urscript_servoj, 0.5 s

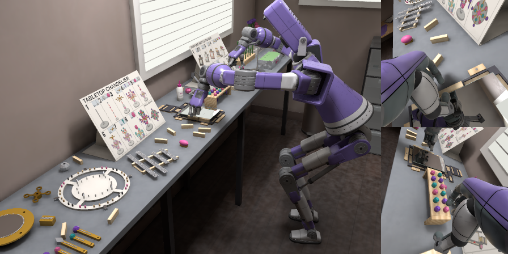R joints 114 74 -53 120 98 -75 1, 471 -229 153, 0 0 -100, 70 71 0, 39, tips 15 10 116, 15 84 117, 6 43 74, -10 40 66. L joints 138 31 -107 85 75 -90 133, 637 180 37, 12 -22 -97, -25 -95 19, 11, tips 18 -29 106, 17 -65 108, 7 -44 74, -10 -40 66. Torso joints 254. Base. Camera 256 1870 827, 21 -87 -45, -98 -22 -3
servoj([1.9810, 1.2945, -0.9285, 2.0969, 1.7157, -1.3165, 0.0238]) # right
rq_move(151) # right
set_thumb([0.015, 0.010, 0.116]) # right
set_index([0.015, 0.084, 0.117]) # right
set_middle([0.006, 0.043, 0.074]) # right
set_ring([-0.010, 0.040, 0.066]) # right
servoj([2.4067, 0.5470, -1.8622, 1.4794, 1.3047, -1.5734, 2.3181]) # left
rq_move(226) # left
set_thumb([0.018, -0.029, 0.106]) # left
set_index([0.017, -0.065, 0.108]) # left
set_middle([0.007, -0.044, 0.074]) # left
set_ring([-0.010, -0.040, 0.066]) # left
set_torso([0.254])
set_base([0.000, 0.000, 0.0000])

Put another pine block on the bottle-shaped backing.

servoj([1.9817, 1.2950, -0.9278, 2.0965, 1.7168, -1.3167, 0.0233]) # right
set_index([0.016, 0.083, 0.116]) # right
set_middle([0.006, 0.044, 0.074]) # right
servoj([2.4523, 0.3810, -1.9454, 1.3723, 1.3430, -1.7487, 2.2309]) # left
set_base([0.000, 0.000, 0.0001])
